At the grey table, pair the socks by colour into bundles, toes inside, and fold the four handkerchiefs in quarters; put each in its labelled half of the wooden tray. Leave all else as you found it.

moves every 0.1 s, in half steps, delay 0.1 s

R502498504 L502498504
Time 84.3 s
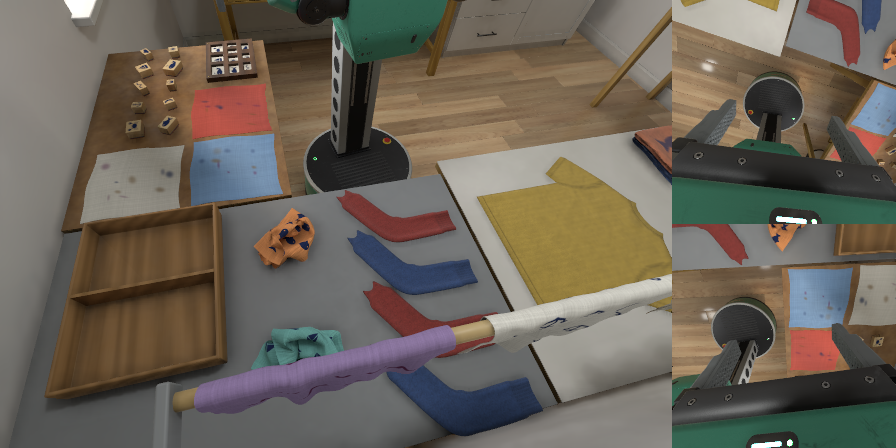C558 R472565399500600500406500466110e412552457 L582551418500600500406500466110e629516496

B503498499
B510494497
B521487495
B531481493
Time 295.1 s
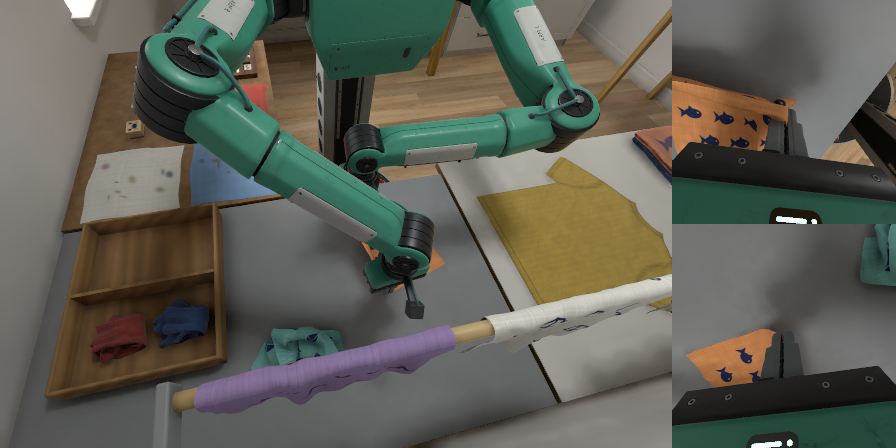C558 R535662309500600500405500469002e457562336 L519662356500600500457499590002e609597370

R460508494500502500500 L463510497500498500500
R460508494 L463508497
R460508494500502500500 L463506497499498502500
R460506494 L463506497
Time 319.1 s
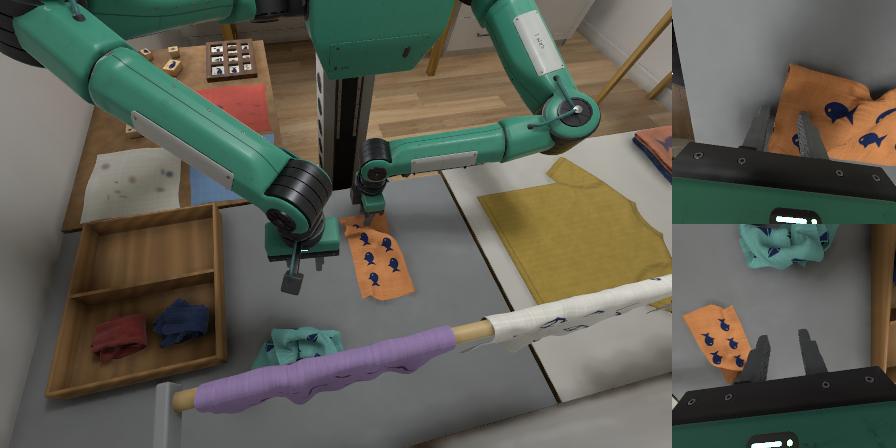C558 R493635309500600500401500489035e416547352 L528680365501600497519497402033e617604374

L501498503500500500500
hold
L502498501500500500496
L502498501
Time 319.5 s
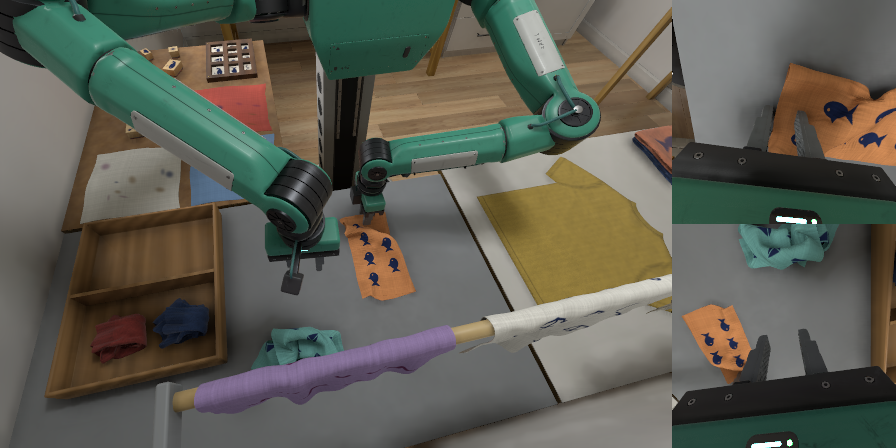C558 R493635309500600500401500489035e416547352 L528680365500600497519497402023e617604374

L502498501500500500494
hold
hold
hold
L501500503500500500496
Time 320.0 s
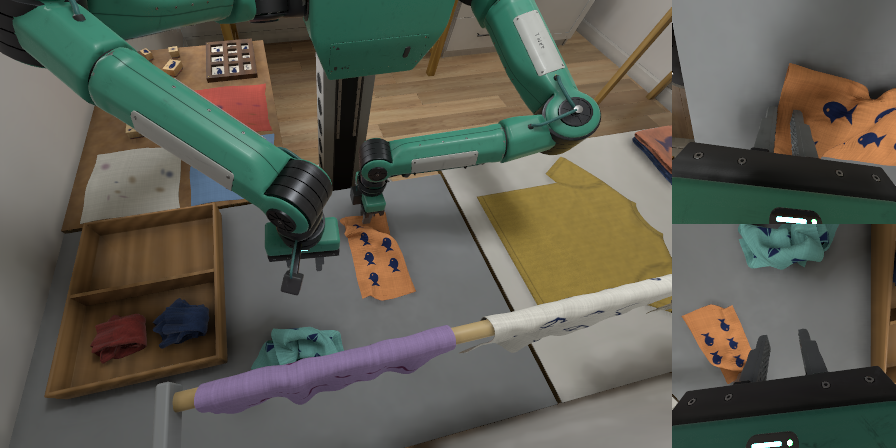C558 R493635309500600500401500489035e416547352 L528680364501600497519497402017e617604374

hold
hold
hold
L501498503500500500496
hold
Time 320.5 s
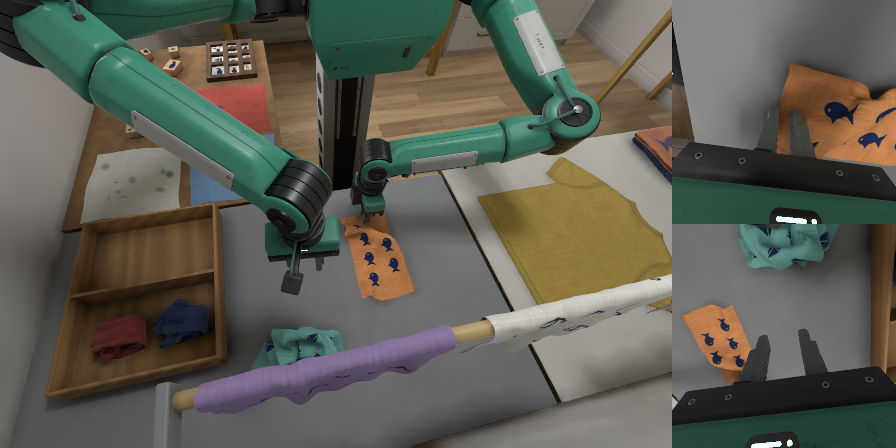C558 R493635309500600500401500489035e416547352 L528680364501600497519497402010e617604374

hold
hold
L502500501499500502497
hold
hold
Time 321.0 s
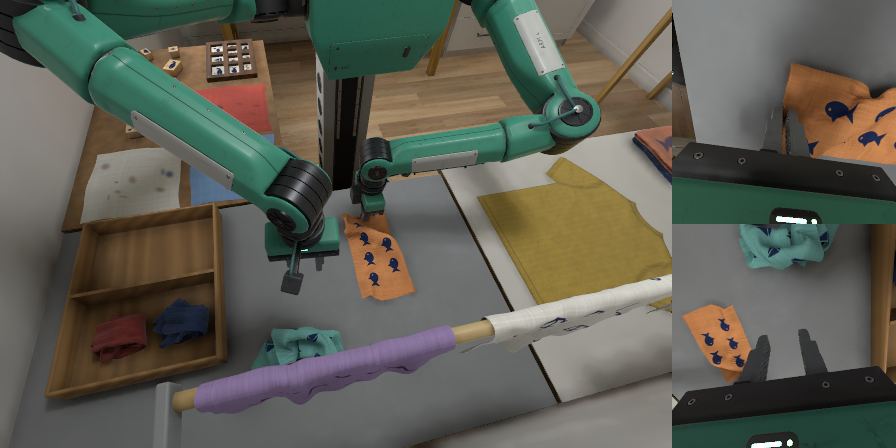C558 R493635309500600500401500489035e416547352 L528679365500600497519497402005e617604374

hold
hold
L502502501500500500490
hold
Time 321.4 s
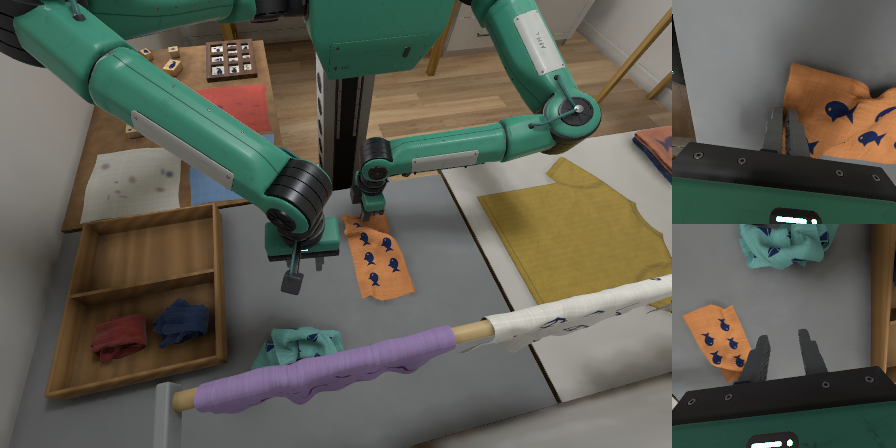C558 R493635309500600500401500489035e416547352 L527679364500600497519497402004e617604374

hold
L503506502501500498500
hold
hold
hold
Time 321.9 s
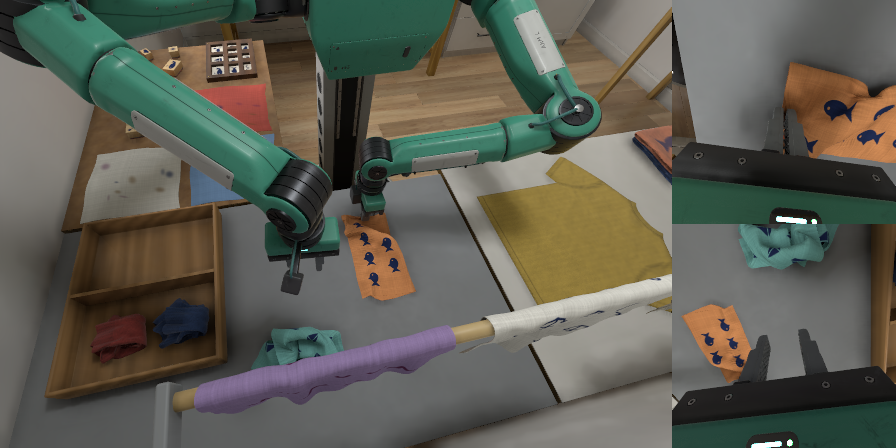C558 R493635309500600500401500489035e416547352 L527679364500600497519497402003e617603374

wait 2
L503502502500500500510
L503498502500500500516
L502494504
L502490504498500499510
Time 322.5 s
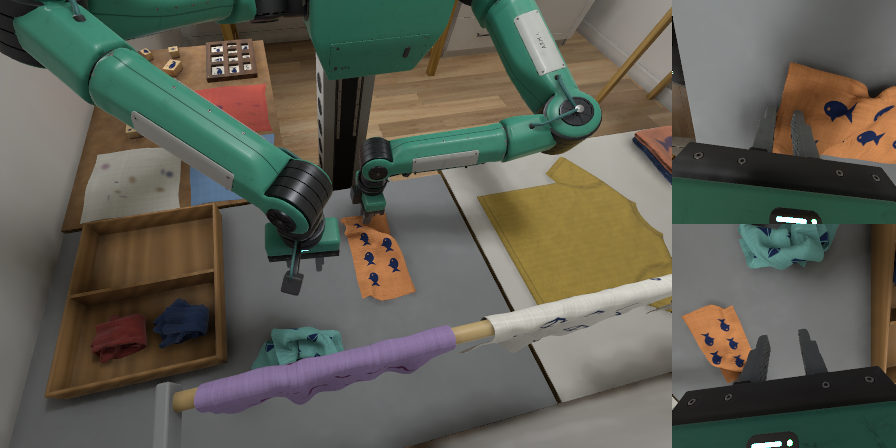C558 R493635309500600500401500489035e416547352 L528679364500600497519497402019e617603374

L502490501
L501490498498500499511
L503494499496500499500
L504500501496500499500
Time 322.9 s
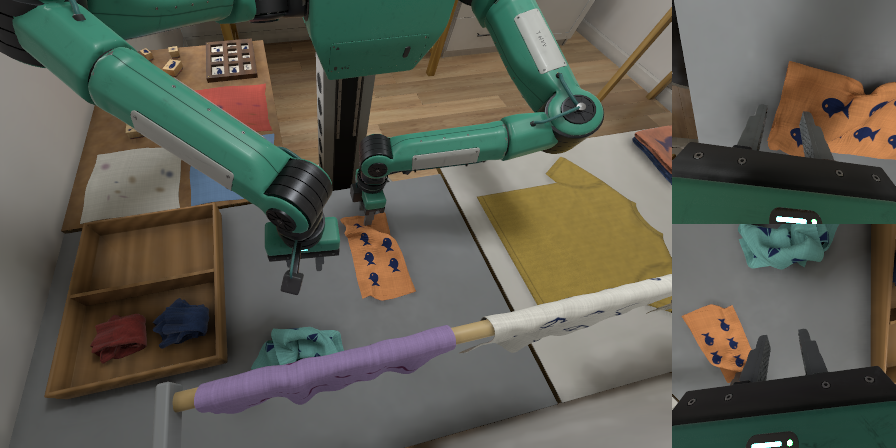C558 R493635309500600500401500489035e416547352 L528677364501600496519496402040e617602373

L504502501
L504504501
L502506501
L502508501497500501503
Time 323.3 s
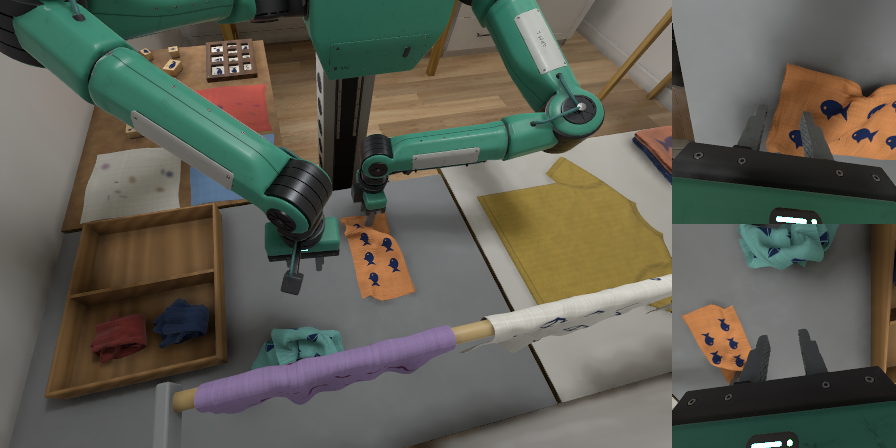C558 R493635309500600500401500489035e416547352 L528678364501600494519494402040e617602374

L501508503497500501503
L501510503500500500500
hold
hold
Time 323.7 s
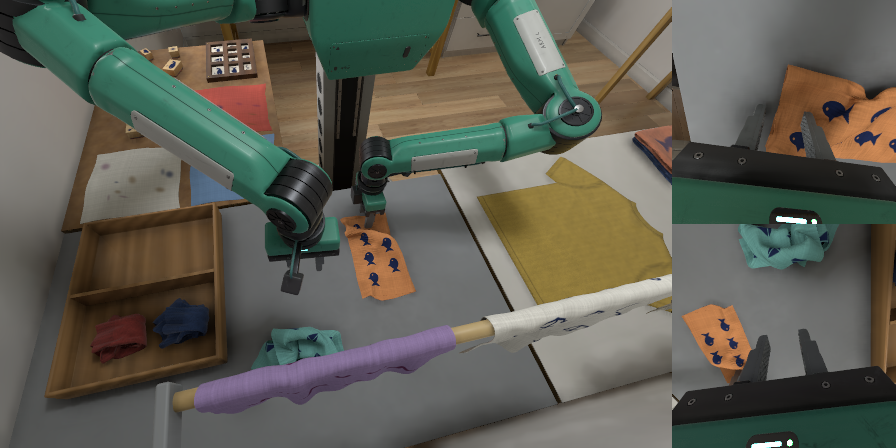C558 R493635309500600500401500489035e416547352 L528680364501600494519493402043e617603374

hold
hold
L502504501502500501500
hold
L502502501502500501500
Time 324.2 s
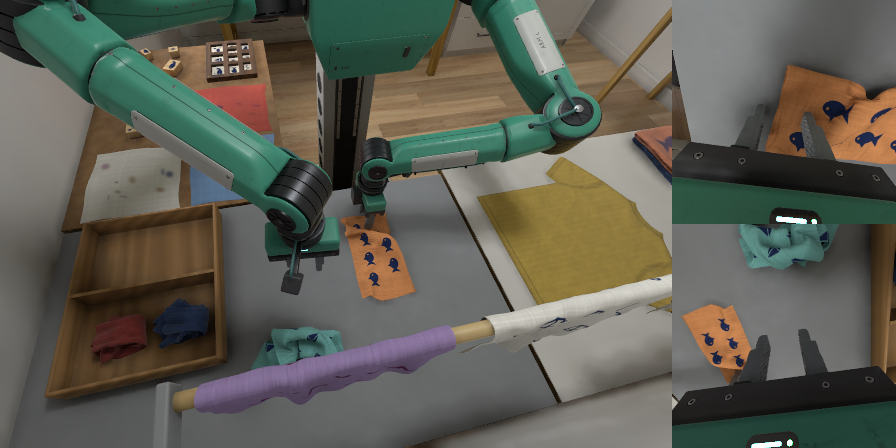C558 R493635309500600500401500489035e416547352 L528680364501600495519495402043e617603374

L502502501504500501500
L503502499
L503502499500500500497
hold
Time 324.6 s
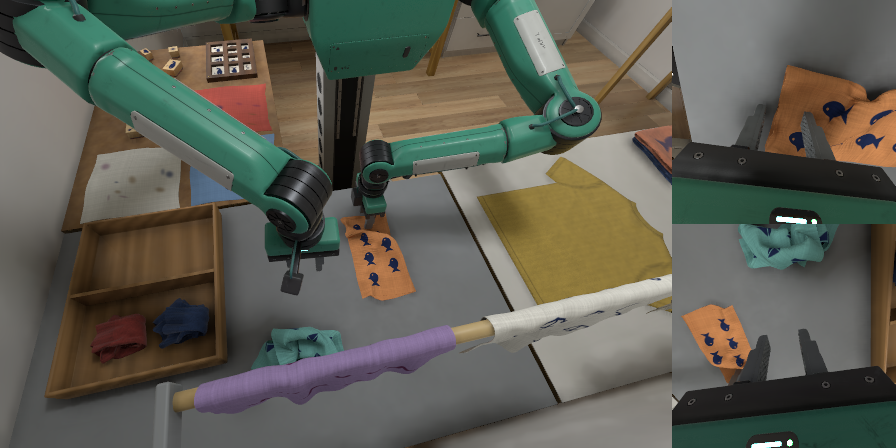C558 R493635309500600500401500489035e416547352 L528680364501600498518497402043e617604374

L502502501502500501494
L502502501
L502502501
L502502501500500500494
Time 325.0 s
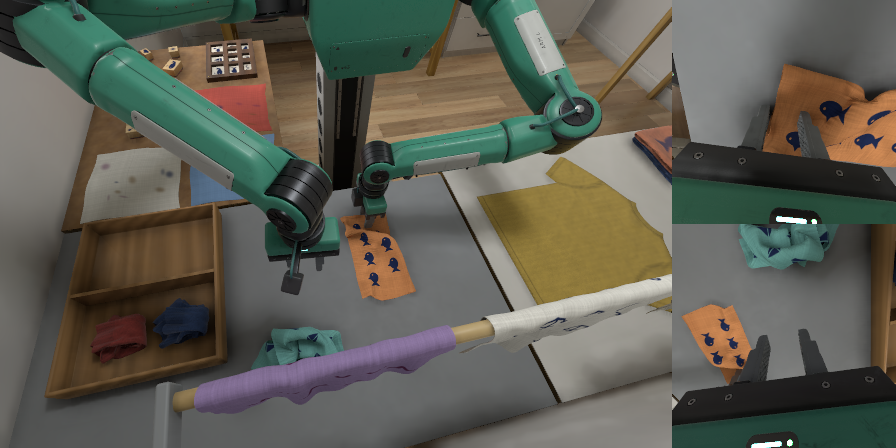C558 R493635309500600500401500489035e416547352 L528680363500600498518498402034e617604374

L503502499
L502502501500500500494
L502502501
L502502501500498500494
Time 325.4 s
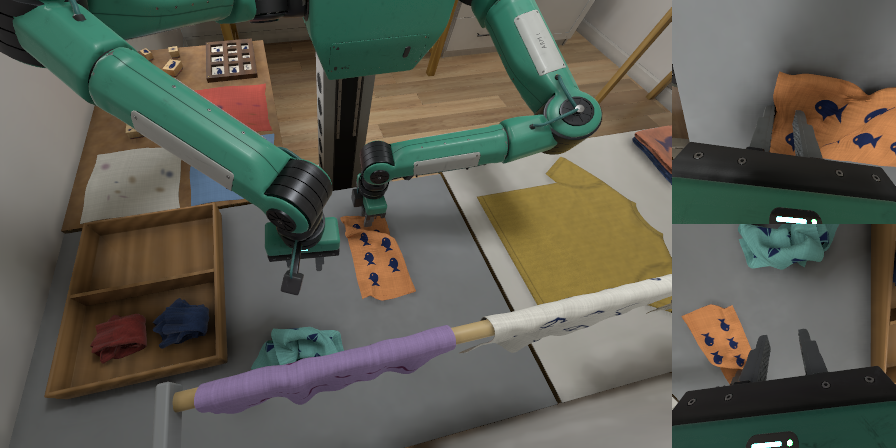C558 R493635309500600500401500489035e416547352 L529680363500600497518497402023e617603374

L503502499
hold
L502502501
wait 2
L502502501500500500493
hold
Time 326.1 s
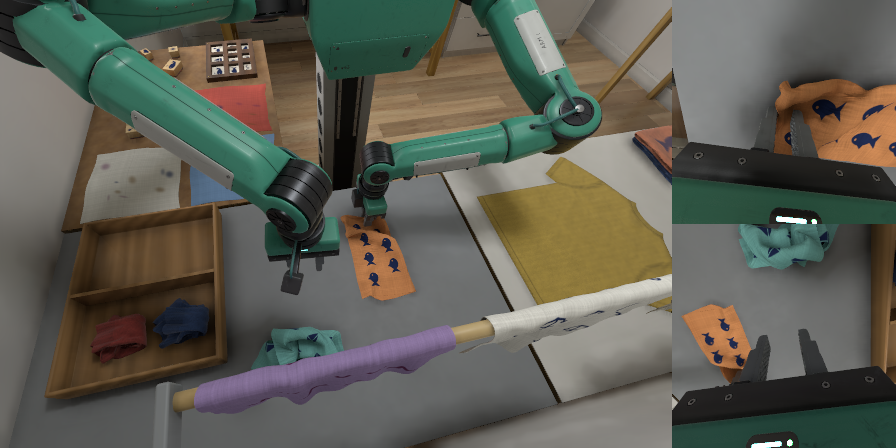C558 R493635309500600500401500489035e416547352 L529680362500600497519497402017e617603374

L502502501500500500494
hold
L502502501502500501497
hold
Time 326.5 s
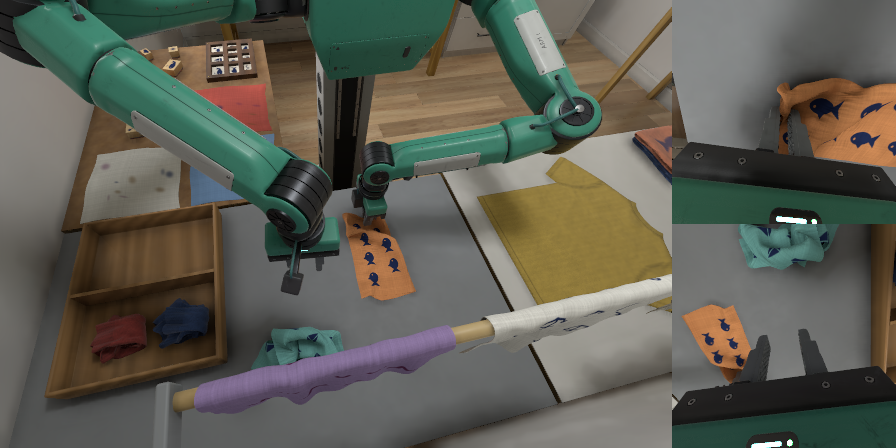C558 R493635309500600500401500489035e416547352 L529680362501600497519497402011e617603374

hold
hold
hold
L502500504
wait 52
L502486504503500499500
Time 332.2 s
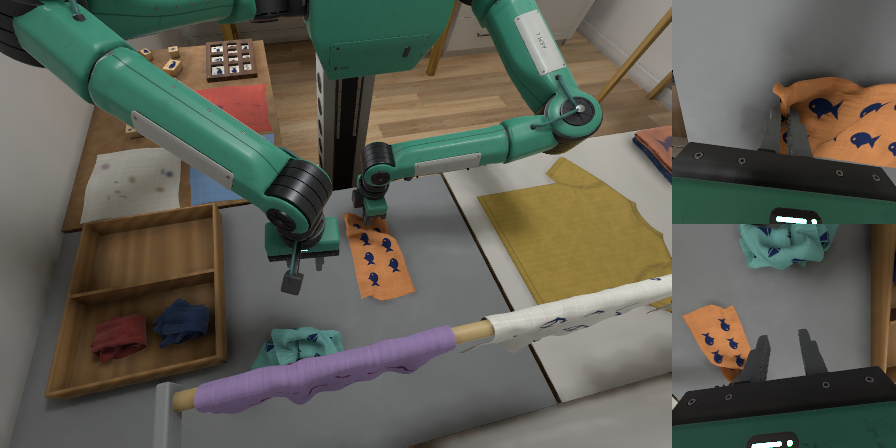C558 R493635309500600500401500489035e416547352 L529680362500600498519498402008e618603374

L501472506504500501500
L501468503504500501500
L502470501506500502500
L503470495506500502500
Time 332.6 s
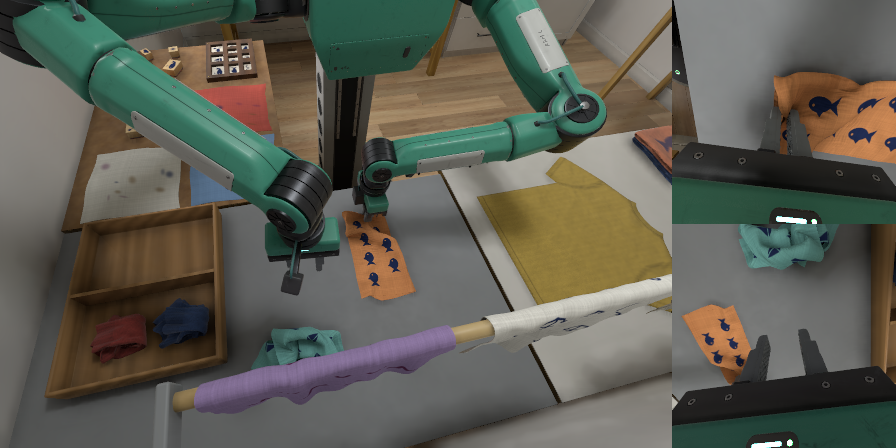C558 R493635309500600500401500489035e416547352 L529676363500600501519501402008e618601374

L504470491506498502500
L503470485506498502500
L504474483506498502500
L504484491
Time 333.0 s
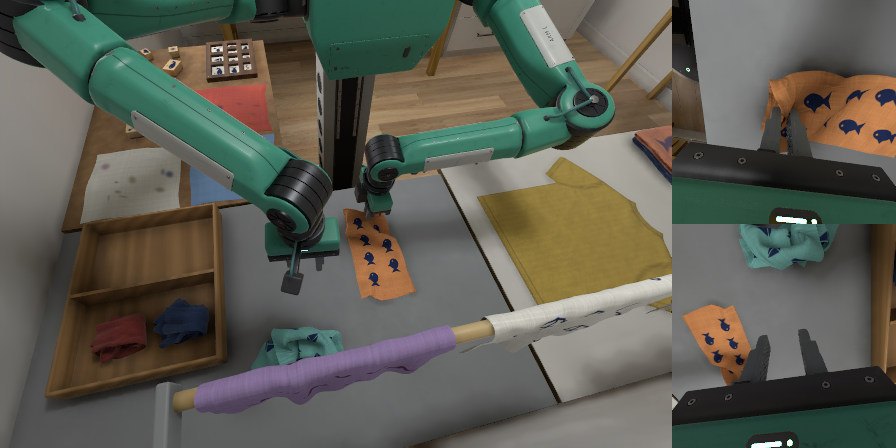C558 R493635309500600500401500489035e416547352 L529669360498600506520506402008e619599373

hold
L501498503
hold
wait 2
L500508510497500498500
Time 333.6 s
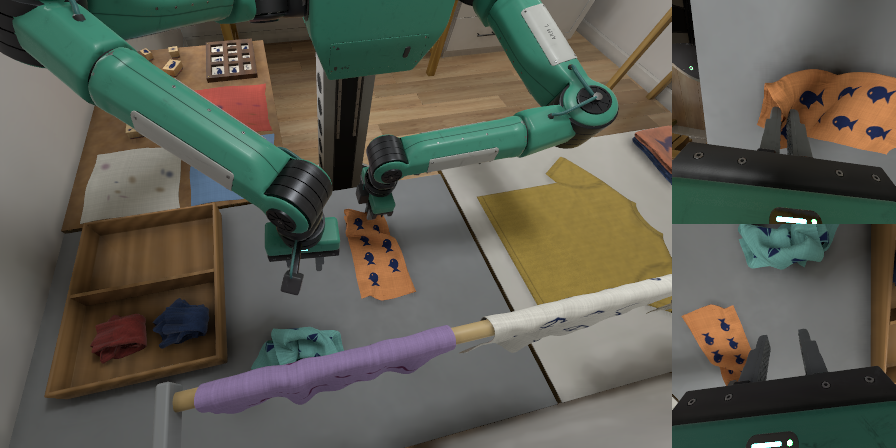C558 R493635309500600500401500489035e416547352 L529667359498600507520507402008e620598373

L498516518492502497500
L498518518491502499500
L499518516493502500500
L500518514496502499500
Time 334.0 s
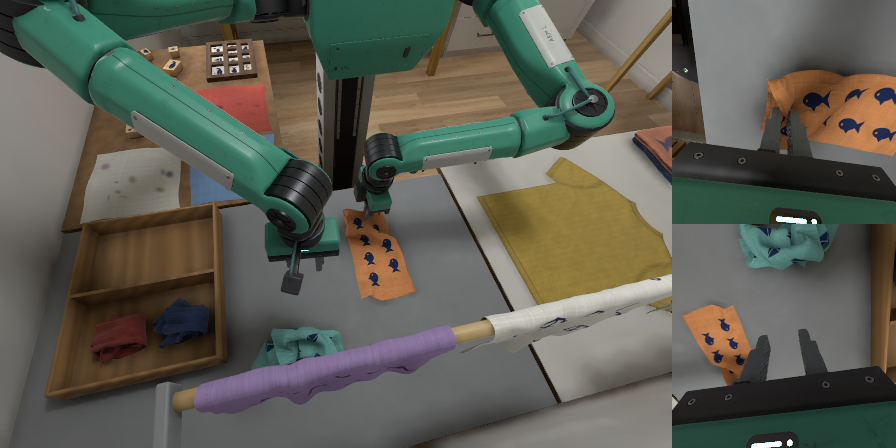C558 R493635309500600500401500489035e416547352 L529670361499600503519503402008e619599373

L499518512497500501500
L500520510
L500522510
L500518507
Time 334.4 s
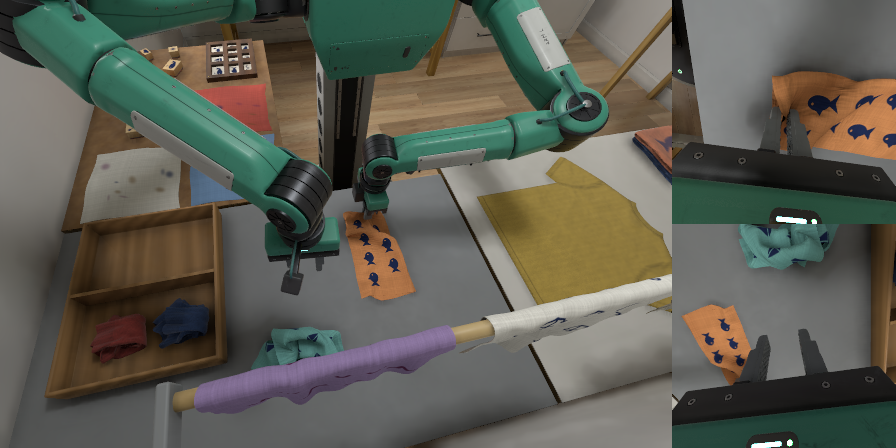C558 R493635309500600500401500489035e416547352 L528675364499600501519501402008e618601374

L501512506498500499509
L499506504
L499500504500500500508
L501492503
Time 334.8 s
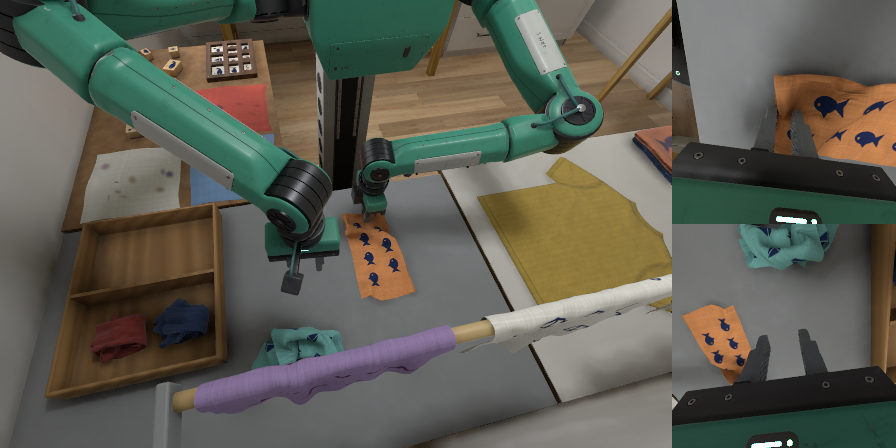C558 R493635309500600500401500489035e416547352 L528678364500600500519500402017e618603374

L503486502500502500503
L503476502500504500500
L501466503500506500500
L501468503500508500500
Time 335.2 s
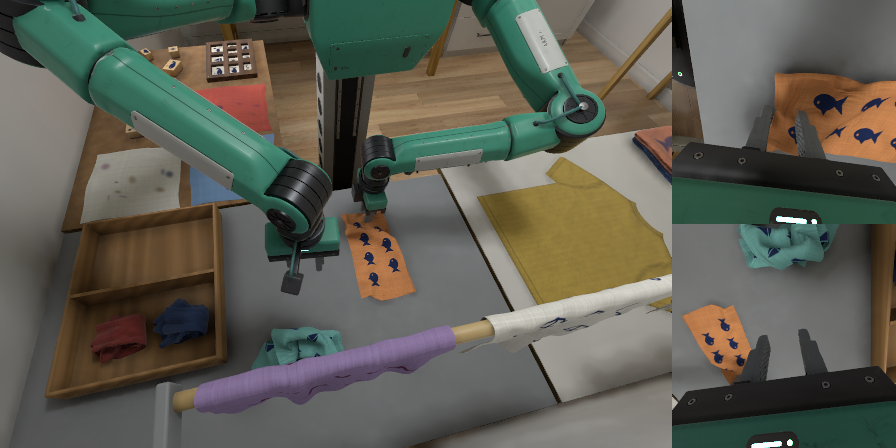C558 R493635309500600500401500489035e416547352 L528675365500600501517501402028e618602374

L501478503500510500505
L502486501499514497500
L502490501501516496503
L502492501500520493500
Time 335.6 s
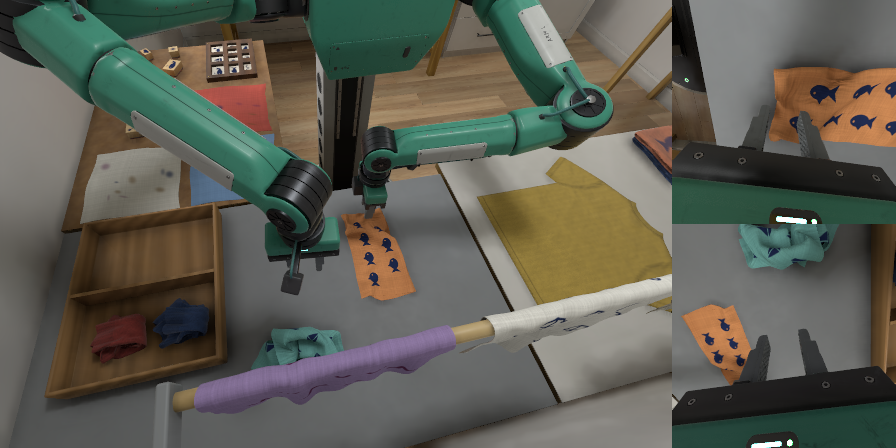C558 R493635309500600500401500489035e416547352 L528670365501600500509500400033e618598372

L502492501498524492500
L500492500500528490500
L500492500499530487504
L502492501497532486500
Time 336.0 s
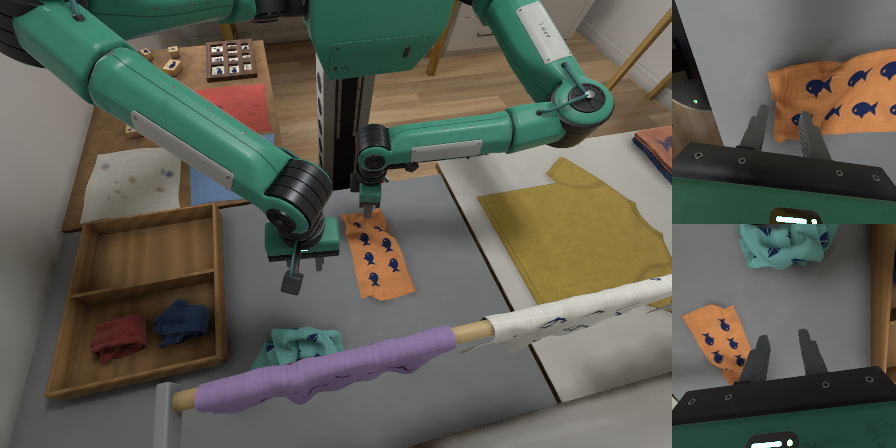C558 R493635309500600500401500489035e416547352 L528669364507600500491501400036e614595370

L503494499495534487500
L503494499495534487500
L502496501495534487503
L500496500492534487500
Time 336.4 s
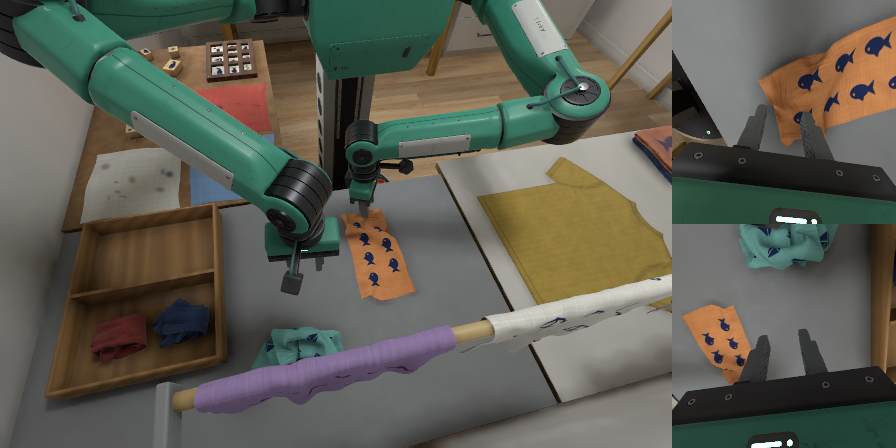C558 R493635309500600500401500489035e416547352 L528668364516599495469500405040e608590368

L501496498492532487500
L503496499494530488500
L502498501492530490500
L502500501491530492500
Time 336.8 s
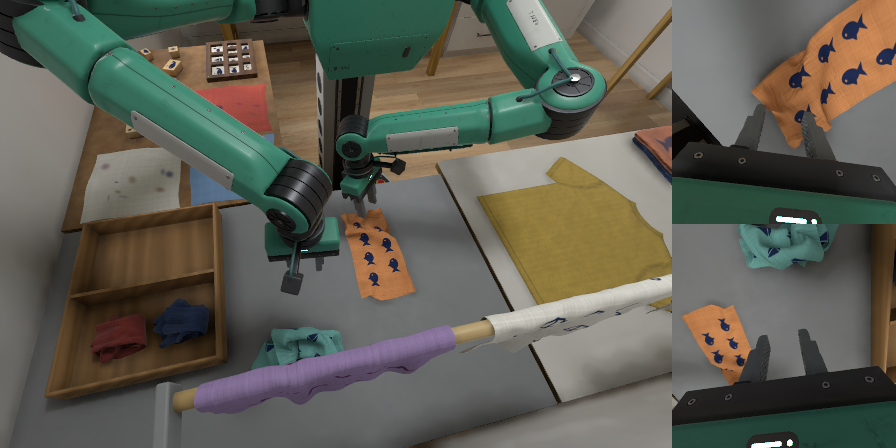C558 R493635309500600500401500489035e416547352 L529667363524596484444501417043e602585366

L502500501491528492500
L500500500491528492500
L500502500490528493500
L501504498490528493500
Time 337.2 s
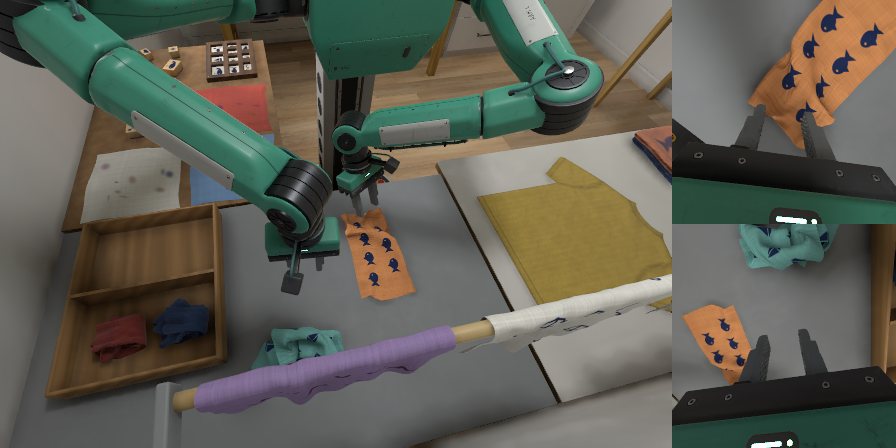C558 R493635309500600500401500489035e416547352 L528668363526592472426500432043e598582365

L503504499490528493503
L502504501489528495500
L500506500489526495500
L501508498489526495500
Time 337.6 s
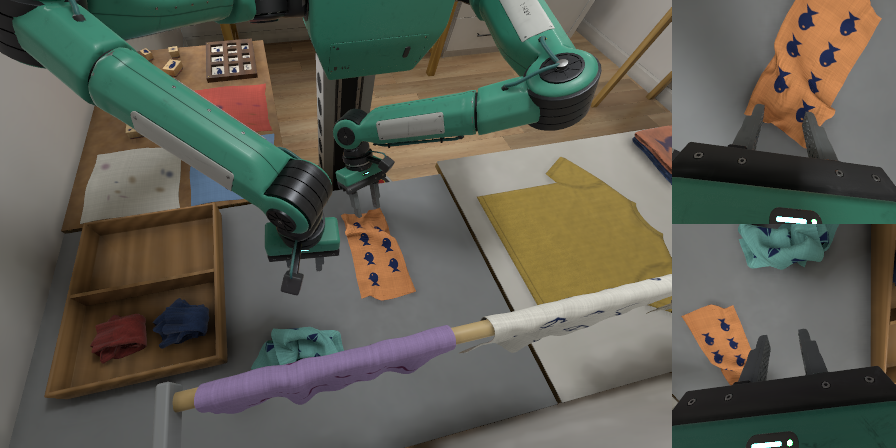C558 R493635309500600500401500489035e416547352 L529669362523589460413500450046e595579365

L501508498489528495500
L501508498488528496500
L502508501489526498500
L501504503494516498500
